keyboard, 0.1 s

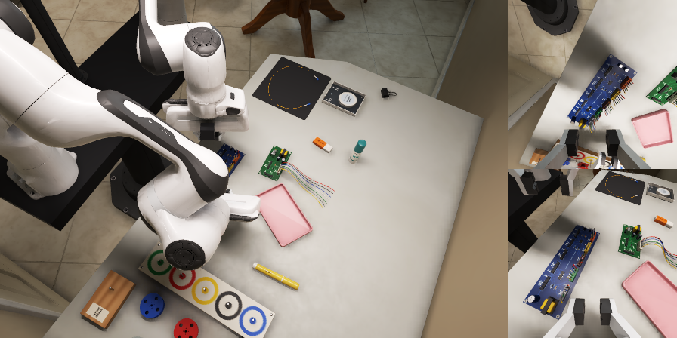R -48 763 357, 17 66 73, 99 -10 -13, 16. L -87 720 502, -3 99 -10, 100 3 4, 30. Camera 859, 3 87 49, 100 -4 0

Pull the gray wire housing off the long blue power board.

R> a9 f3 i2 e3 L> d3 f9 s13 e4
